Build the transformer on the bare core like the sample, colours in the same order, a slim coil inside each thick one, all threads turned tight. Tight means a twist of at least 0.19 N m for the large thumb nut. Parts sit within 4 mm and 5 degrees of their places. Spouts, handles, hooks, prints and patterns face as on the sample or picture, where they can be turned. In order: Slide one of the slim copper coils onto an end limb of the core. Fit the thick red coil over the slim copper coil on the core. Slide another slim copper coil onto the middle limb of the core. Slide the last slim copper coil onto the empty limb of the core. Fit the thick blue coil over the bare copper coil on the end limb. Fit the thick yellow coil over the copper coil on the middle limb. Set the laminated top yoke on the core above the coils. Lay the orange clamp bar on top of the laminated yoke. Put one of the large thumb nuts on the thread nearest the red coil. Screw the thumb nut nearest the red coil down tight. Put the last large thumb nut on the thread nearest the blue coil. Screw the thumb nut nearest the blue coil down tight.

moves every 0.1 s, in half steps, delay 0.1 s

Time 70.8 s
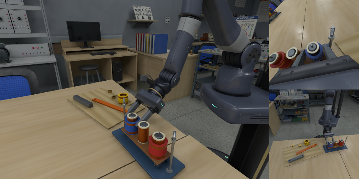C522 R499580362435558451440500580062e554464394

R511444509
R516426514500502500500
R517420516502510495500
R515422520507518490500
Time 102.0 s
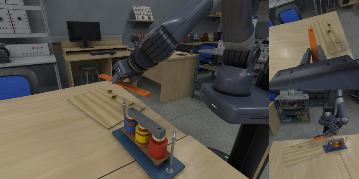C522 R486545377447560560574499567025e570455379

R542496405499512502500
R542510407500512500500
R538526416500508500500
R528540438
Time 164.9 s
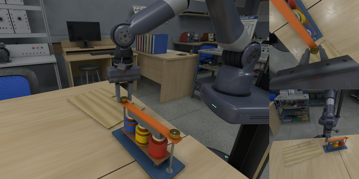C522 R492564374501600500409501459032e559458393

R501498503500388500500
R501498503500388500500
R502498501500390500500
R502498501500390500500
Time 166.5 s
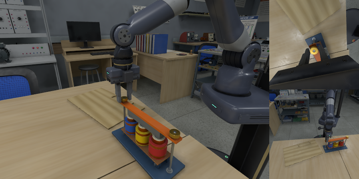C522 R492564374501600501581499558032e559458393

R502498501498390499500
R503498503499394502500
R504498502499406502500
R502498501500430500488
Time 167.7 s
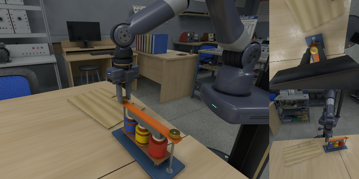C522 R492564373501600500584499554026e559458393

R503500503502610501500
R503500503502612501500
R503500503502610501500
R503500503502612501500
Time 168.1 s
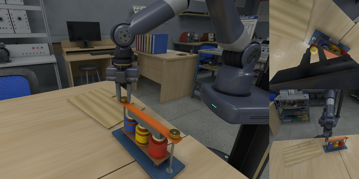C522 R492564373501600500597499474026e559458393

R503500503502612501500
R503500503502610501500
R503500503503610499500
R503500503503610499500
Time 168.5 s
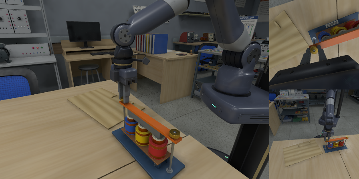C522 R492564373500600500545500411026e559458393

R504500502502608501500
R504500502502610501500
R504500502501610498500
R504500502500612500500
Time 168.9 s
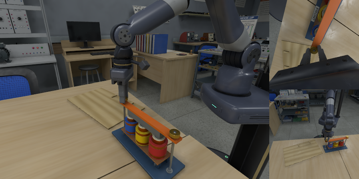C522 R492564374500600500465500406026e559458393

R504500502502612501500
R504500502501610498500
R504500502501610498500
R504500502501612498500
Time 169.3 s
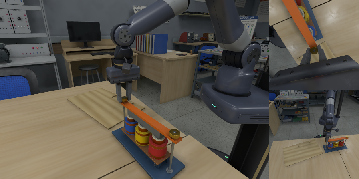C522 R492564374500600500407500464026e559458393

R504500502500610500500
R504500502501610498500
R502500501501610498500
R502500501500608500500
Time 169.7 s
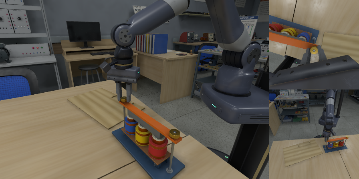C522 R492564374500600500410500544026e559458393

R502500501500594500500
R502500501500576500500
R502500501500544500500
hold
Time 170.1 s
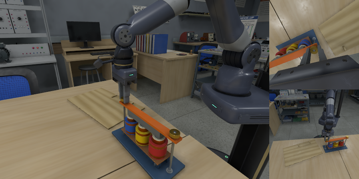C522 R492564374500600500455500589026e559458393

hold
hold
R502500501500470500510
R502500501500436500506
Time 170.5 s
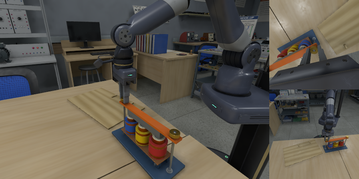C522 R492564374500600500454500589026e559458393

R502498501500412500500
R501498503500398500500
R501498503500392500500
R502498501500392500500
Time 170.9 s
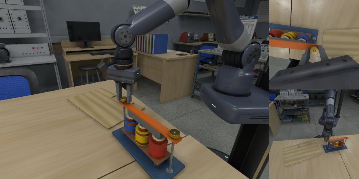C522 R492564374500600501408500539032e559458393

R502498501500390500500
R502498501498390499500
R501498503498390499500
R501498503500390500500
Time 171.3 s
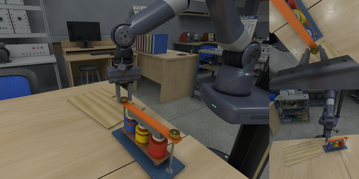C522 R492564374501600500409501458032e559458393

R502498501500392500500
R502498501500390500500
R501498503500388500500
R502498501500388500500
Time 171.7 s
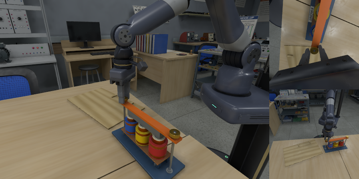C522 R492564374500600501469501405032e559458393

R502498501500390500500
R502498501500388500500
R501500503500388500500
R501500503500388500500
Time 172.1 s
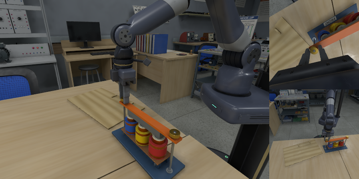C522 R492564374500600501550500413032e559458393

R504498502500390500500
R504498502500392500500
R502498501500390500500
R502498501500390500500
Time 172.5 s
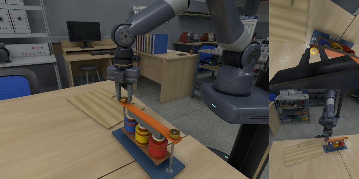C522 R492564374500600500598500479032e560458393

R502498501500390500500
R502498501500390500500
R501498503500388500500
R501498503500390500500
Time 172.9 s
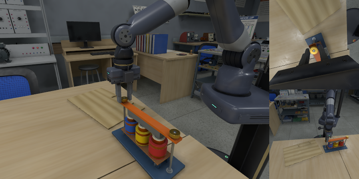C522 R492564374500600500581500558032e560458393

R502498501500390500500
R502500501500392500500
R502500501500404500500
R501498503500430500488
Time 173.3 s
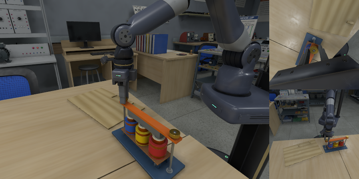C522 R492564374500600500514499599032e559458393

R501498503500488500500
R502498501500544500500
R501498503500584500500
R501498503500604500500
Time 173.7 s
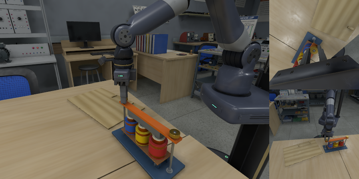C522 R492564374501600500518499598026e559458393

R501498503500610500500
R501498503500610500492
R503498503500610500500
R503498503500610500500
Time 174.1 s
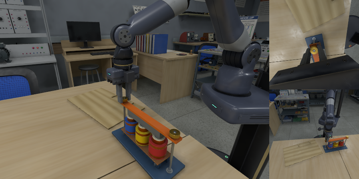C522 R492564373501600500584499554026e559458393

R503498503500610500500
R503498503500610500500
R503498503502610501500
R503498503502610501500
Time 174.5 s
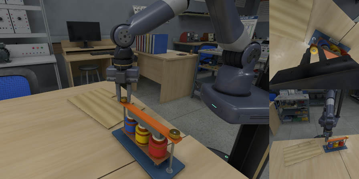C522 R492564373501600500597499474026e559458393

R503498503500612500500
R503498503500612500500
R503498503502610501500
R503498503502610501500
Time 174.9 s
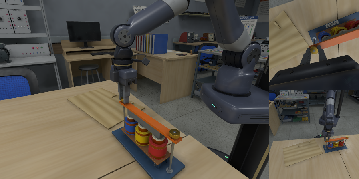C522 R492564374500600500536500407026e559458393

R505498504502612501500
R505498502502610501500
R505498502503612499500
R504498502501610498500
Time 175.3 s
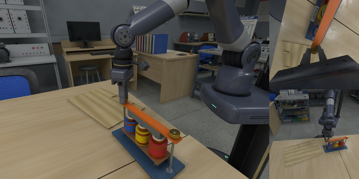C522 R492564374500600500464500407026e559458393

R504498502501610498500
R504498502501610498500
R504498502501610498500
R504498502501610498500
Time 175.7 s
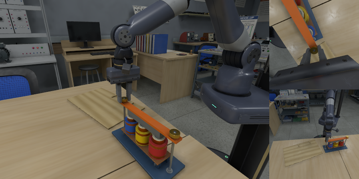C522 R492564374500600500407500463026e559458393

R504498502501612498500
R504498502501612498500
R504498502501610498500
R504498502501608498500
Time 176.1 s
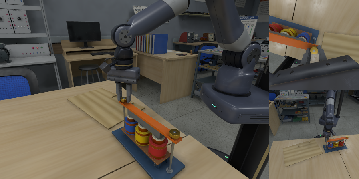C522 R492564374500600500410500544026e559458393

R502498501501596498500
R502498501501576498500
R502498501500542500500
R502498501500514500500
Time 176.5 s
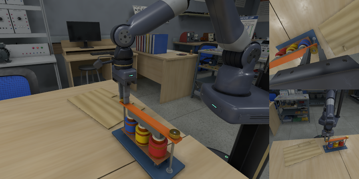C522 R492564374501600501455500589026e559458393

hold
hold
R502498501500470500510
R502498501500436500506
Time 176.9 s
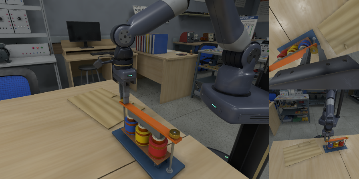C522 R492564374501600501454500589026e559458393

R502498501500412500500
R501498503498398499500
R501498503498392499500
R503498503500392500500
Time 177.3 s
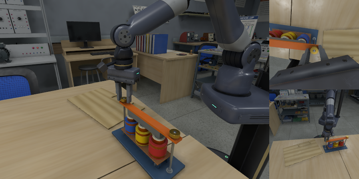C522 R492564374501600500408501540032e559458393

R504498502500390500500
R502498501500388500500
R502500501500390500500
R502500501500390500500
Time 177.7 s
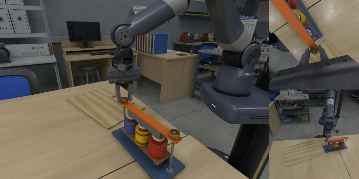C522 R492564374501600501409501459032e559458393

R501498503498390499500
R501498503498388499500
R502498501500390500500
R502498501500388500500
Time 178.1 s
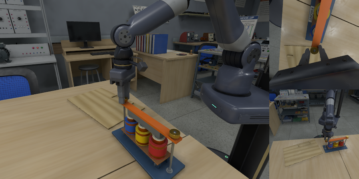C522 R492565374501600500470500405032e559458393

R502498501500390500500
R501498503500388500500
R502498501500390500500
R502498501500390500500
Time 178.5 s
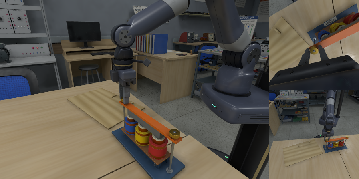C522 R492564374500600501551500414032e559458393

R502498501500392500500
R501498503498388499500
R501498503498390499500
R502500501500390500500
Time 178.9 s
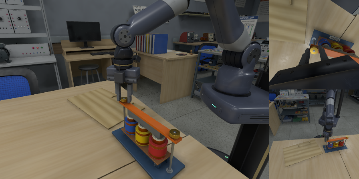C522 R492564374501600500598499479032e559458393

R504500502500388500500
R504498502500388500500
R501498503500388500500
R502498501500388500500
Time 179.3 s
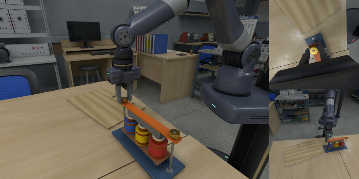C522 R493564374501600500581499558032e559458393

R502498501500390500500
R502498501498392499500
R501498503498406499500
R501498503499430502485
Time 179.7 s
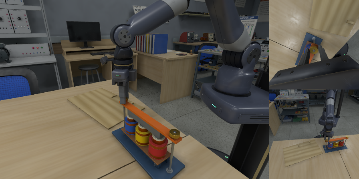C522 R492564374501600500514499599032e559458393

R502498501499486502500
R502498501500544500500
R503498503500584500500
R503498503500604500500
